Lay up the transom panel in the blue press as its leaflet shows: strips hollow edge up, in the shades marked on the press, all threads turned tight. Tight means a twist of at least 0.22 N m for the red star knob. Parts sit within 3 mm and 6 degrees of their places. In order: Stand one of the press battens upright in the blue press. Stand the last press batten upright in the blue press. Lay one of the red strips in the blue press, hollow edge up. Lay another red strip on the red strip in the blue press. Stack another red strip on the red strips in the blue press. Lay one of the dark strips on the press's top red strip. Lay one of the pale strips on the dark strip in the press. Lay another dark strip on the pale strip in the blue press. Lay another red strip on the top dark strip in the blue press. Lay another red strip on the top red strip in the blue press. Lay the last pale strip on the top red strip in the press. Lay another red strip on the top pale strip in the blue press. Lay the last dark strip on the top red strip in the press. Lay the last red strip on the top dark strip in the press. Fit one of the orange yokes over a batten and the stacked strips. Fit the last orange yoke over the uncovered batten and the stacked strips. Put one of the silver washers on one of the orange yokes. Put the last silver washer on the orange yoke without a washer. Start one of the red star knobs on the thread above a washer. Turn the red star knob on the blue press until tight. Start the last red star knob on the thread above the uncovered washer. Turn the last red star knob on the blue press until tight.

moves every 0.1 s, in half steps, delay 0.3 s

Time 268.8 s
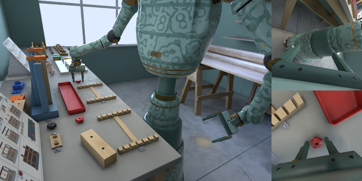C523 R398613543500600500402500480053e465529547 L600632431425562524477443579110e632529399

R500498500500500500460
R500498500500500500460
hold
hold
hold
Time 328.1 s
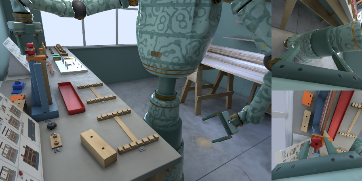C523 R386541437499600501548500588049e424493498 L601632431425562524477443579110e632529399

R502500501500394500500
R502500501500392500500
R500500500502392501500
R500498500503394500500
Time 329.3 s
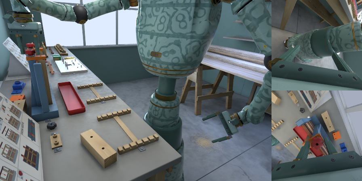C523 R386541437500600501404500473049e426498496 L601632431425562524477443579110e632529399

R500498500500392500500
R500500500500394500500
R500500500500396500500
R500500500502398501500e507512491
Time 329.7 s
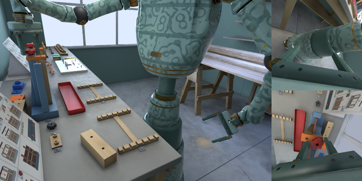C523 R386541437500600501451501413049e426499495 L600632431425562524477443579110e632529399

R499498502500416500500
R502500501500438500500
R502500501500466500500
hold
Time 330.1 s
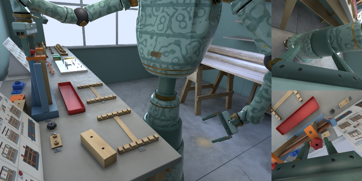C523 R386541437500600501523501403049e427501494 L600632431425562524477443579110e632529399

hold
hold
R500500500500502500460
R500500500500510500460
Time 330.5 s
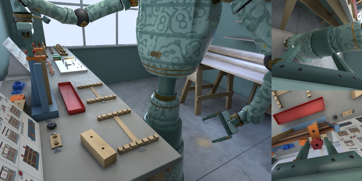C523 R386541437500600501544501410049e428502494 L600632431425562524477443579110e632529399

R500498500500544500462
R500498500500582500500
R499498502499602502500
R499498502499606502500
R499498502500606500500
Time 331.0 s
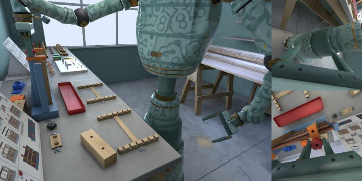C523 R386541437500600501531501405037e428502494 L600632431425562524477443579110e632529399

R499498502500608500500
R500498503500608500500
R500498503502606501500e499496502
R500498503500606503500
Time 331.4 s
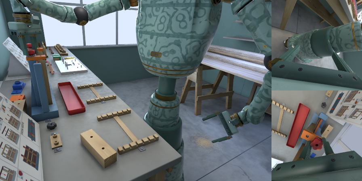C523 R386541437500600501457501410037e427500495 L600632431425562524477443579110e632529399

R500498503499606502500
R502498504499606502500
R502498504500606500500
R502498504500606500500
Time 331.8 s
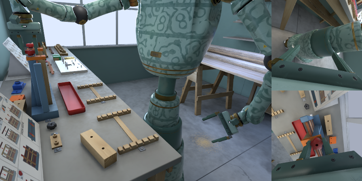C523 R386541436499600501406500466037e426499495 L600632430425562524477443579110e632529399

R502498504500606500500
R503498502500608500500
R505498504500608500500
R505498504499606502500
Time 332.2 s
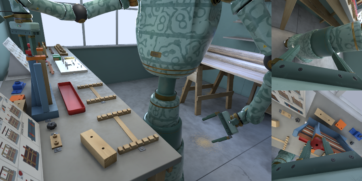C523 R385541436500600501409499541036e425497496 L600632431425562524477443579110e632529399

R503498502499604502500
R503498502500606500500
R504498501500608500500e500498500
R504498501500608500500
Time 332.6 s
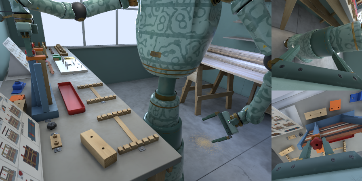C523 R385541437500600501465499594036e424494497 L600632431426562524477443579110e632529399

R504498501500602500500
R504498501500584500500
R504498501500562500500
R503498500500534500500
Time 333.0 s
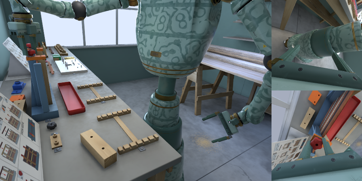C523 R385541437500600501541500591036e424493498 L600632431426562524477443579110e631529399

hold
hold
R503498500500456500513
R503498500500412500500
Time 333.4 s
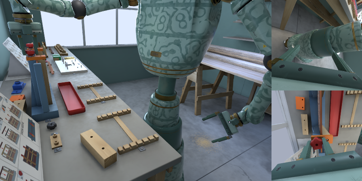C523 R385541437500600501578500563036e423492498 L600632431425562524477443579110e631529399

R503500500502392501500
R502500501503394500500
R500500500501394498500
R499500502501394498500
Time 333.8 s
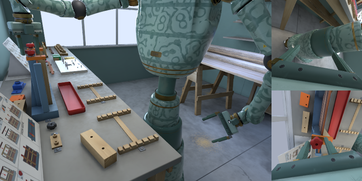C523 R386541437500600500556500583049e424493498 L600632431425562524477443579110e631529399

R500500500500394500500
R502500501500394500500
R502500501500392500500
R500498500501394498500
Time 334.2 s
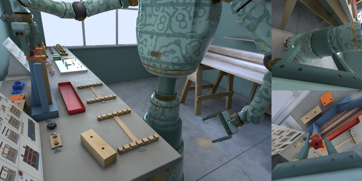C523 R386541437500600501481499598049e424494497 L600632431425562524477443579110e631529399

R500498500501394498500e506514489
R500500500500394500500
R500502500500392500500
R500500500500394500500
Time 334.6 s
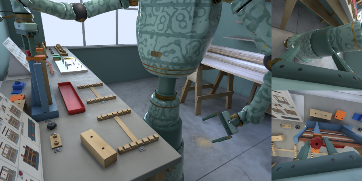C523 R386541437500600501418499557049e425496497 L600632431425562524477443579110e631529399

R502498501500394500500
R500498503502394501500
R500500500500392500500
R500500500500394500500
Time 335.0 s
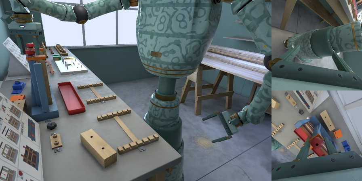C523 R386541437500600501402500482049e426498495 L600632431425562524477443579110e632529399

R500500500500394500500
R500500500500396500500
R500500500500394500500
R502498501500396500500
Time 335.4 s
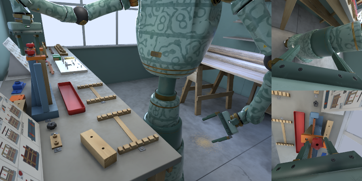C523 R386541437500600501443500418049e427500495 L600632431425562524477443579110e632529399

R502498501500414500500
R500500500500438500500e505508494
R500500500500468500500
R500500500502488501500
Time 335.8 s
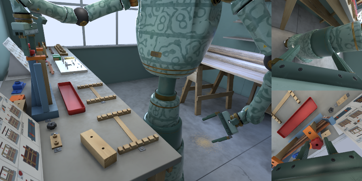C523 R386541437500600501515501401049e427501494 L600632431425562524477443579110e632529399

hold
hold
R500500500500502500460
R500500500500510500460
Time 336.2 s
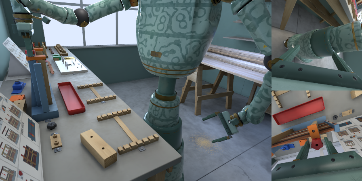C523 R386541437499600501544501410049e428502494 L600632431425562524477443579110e632529399

R502498501500546500460
R502498501500584500490
R502498501500602500490
R502498501499606502490
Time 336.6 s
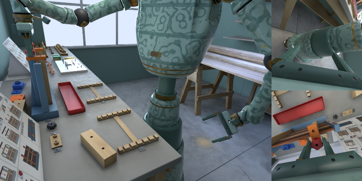C523 R386541437499600501541501409037e428502493 L600632431425562524477443579110e632529399

R502498501499606502500
R500498503499606502500
R500498503499606502500
R500498503499606502500e499498502
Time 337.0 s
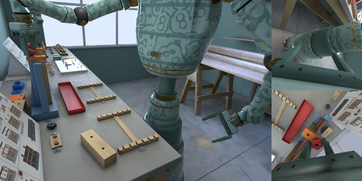C523 R386541437499600501475501403037e427500494 L600632431425562524477443579110e632529399

R500498503499608502500
R500498503499606502500
R502498504499606502500
R502498504499608502500
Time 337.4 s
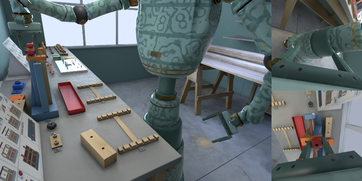C523 R386541437500600501414500449037e426499495 L600632430425562524477443579110e632529399

R502498504499608502500
R503498502500606503500
R503498502500606503500
R503498502499606502500
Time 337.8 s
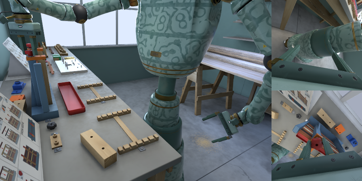C523 R386542436500600501403500524037e426497496 L600632430426562524477443579110e631529399

R503498502500606500500
R503498502500606500500
R503498502500606500500
R504498501500606500500
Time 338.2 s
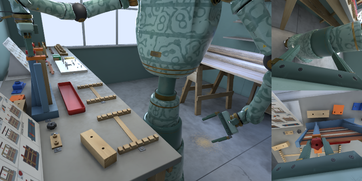C523 R385542437500600500448499586037e425495497 L600632431426562524477443579110e631529399

R504498501500606500500
R504498501500602500500
R504498501500584500500
R503498500500562500500
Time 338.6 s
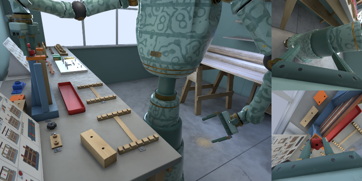C523 R385542437500600501524499597037e424493498 L600632431426562524477443579110e631529399

R503498500500532500500
R503498500500512500500
hold
hold
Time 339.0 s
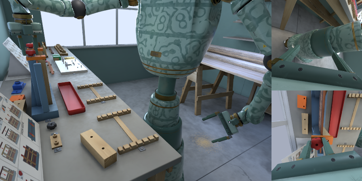C523 R385542437500600501575500566037e423492498 L600632431425562524477443579110e631529399

R503498500500454500512e504512498
R503498500500408500500
R503498500500390500500
R502500501500388500500
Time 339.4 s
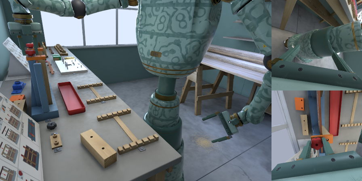C523 R386542437500600501579500561036e423492498 L600632431425562524477443579110e631529399

R499500502501388498500
R500500500501390498500
R500500500500390500500
R502500501500388500500
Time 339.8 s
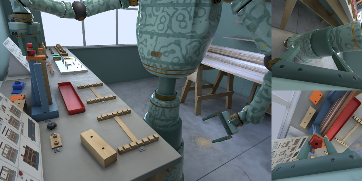C523 R386541437499600500518500598049e424494498 L601632431425562524477443579110e632529399

R502498501500388500500
R500500500500388500500
R500500500502390501500
R500500500502392501500
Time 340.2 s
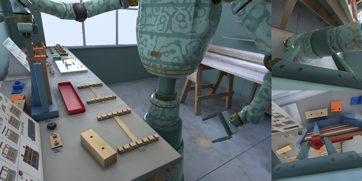C523 R386542437500600501441499581049e425496497 L600632431425562524477443579110e632529399

R500498500501390498500e506512492
R500500500501390498500
R500500500500388500500
R500500500500388500500
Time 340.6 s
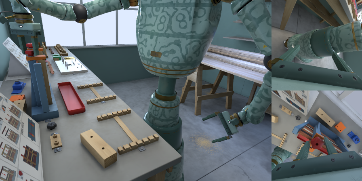C523 R386542437499600501401499513049e425497496 L600632431425562524477443579110e632529399

R502498501500390500500
R502500501500394500500
R500500500500412500500
R500500500500436500500
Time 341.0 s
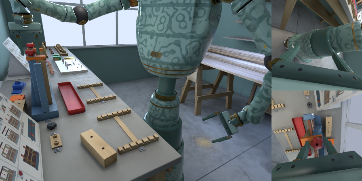C523 R386542437500600501423500437049e426499495 L600632431425562524477443579110e632529399

R500500500500466500500
hold
hold
R500498500500502500460
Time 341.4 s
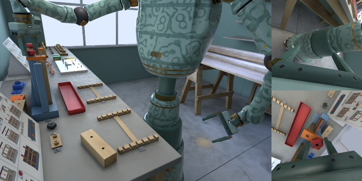C523 R386542437500600501476501403048e427500495 L600632431425562524477443579110e632529399

R500498500500508500460
R502500501500546500460
R500500503502586501490
R500500503502608501490
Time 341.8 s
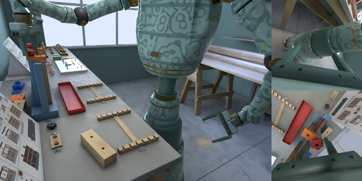C523 R386542437500600501481501402043e427500494 L600632431425562524477443579110e632529399

R500500503500612500490e499498502
R500500503500612500500
R500500503499612502500
R500500503499610502500
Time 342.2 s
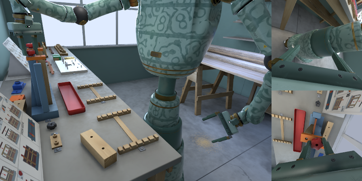C523 R386542437500600501435500424036e426499495 L600632431425562524477443579110e632529399

R502500504500612500500
R502500504500612500500
R503500502502612501500
R503500502502612501500
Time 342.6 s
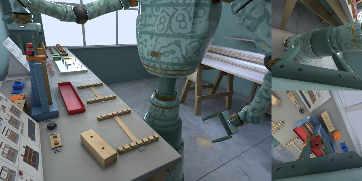C523 R386542436500600501400500495036e426498496 L600632431425562524477443579110e632529399

R503500502499610502500
R503500502500610503500
R503500502502612501500
R503500502502610501500
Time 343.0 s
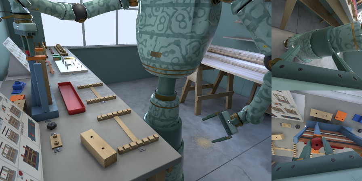C523 R385542437500600501428499570036e425496496 L600632431426562524477443579110e632529399

R504500501502610501500
R504500501502612501500e500496503
R504500501502606501500
R504498501500586500500
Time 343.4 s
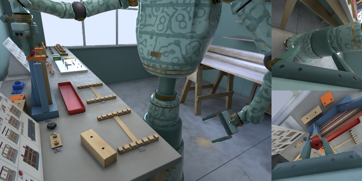C523 R385542437500600500501500600036e424494497 L600632431425562524477443579110e632529399

R504498501500566500500
R503498500500536500500
hold
hold
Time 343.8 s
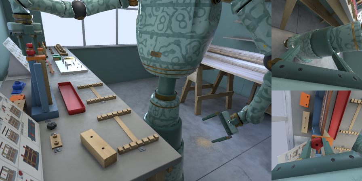C523 R385542437500600501568500573036e424493498 L600632431425562524477443579110e632529399

hold
R503498500500454500513
R503498500500410500500
R503500500501390498500
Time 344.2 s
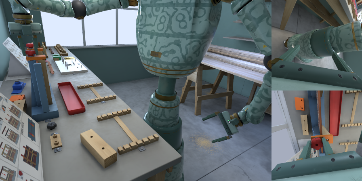C523 R385542437500600501579500561036e423492498 L600632431425562524477443579110e632529399

R500500500501390498500
R500500500500388500500
R500500503500390500500
R502500501500390500500
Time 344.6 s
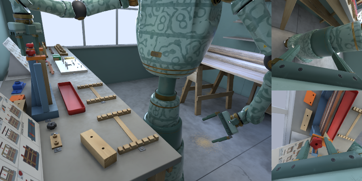C523 R386542437500600501539499592049e424493498 L601632431425562524477443579110e632529399

R500500500500388500500
R500500500502388501500e506514492
R500500500502388501500
R500500500501390498500
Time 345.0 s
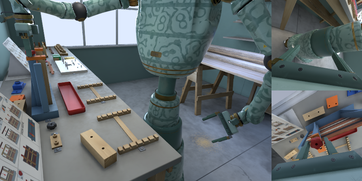C523 R386542437500600501460499592049e424495497 L600632431425562524477443579110e632529399

R500498500501390498500
R502498501500390500500
R502500501500390500500
R499500502500390500500
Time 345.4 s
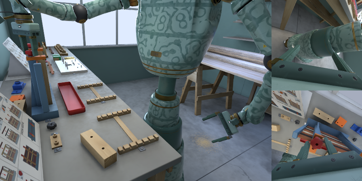C523 R386542437500600501406499533049e426497496 L600632431425562524477443579110e631529399

R500500500500390500500
R500500500500390500500
R500500500500394500500e506512492
R500500500500410500500
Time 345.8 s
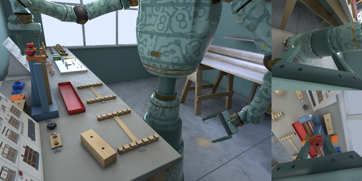C523 R386542437500600501411500455049e426499496 L600632431425562524477443579110e631529399

R502500501502434501500
R499498502502464501500
hold
R500498500
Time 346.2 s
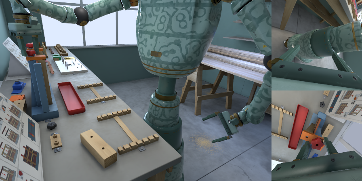C523 R386542437500600501465500406049e427501494 L600632431425562524477443579110e631529399

hold
R500500500500502500460
R500500500500502500460
R500500503500508500462
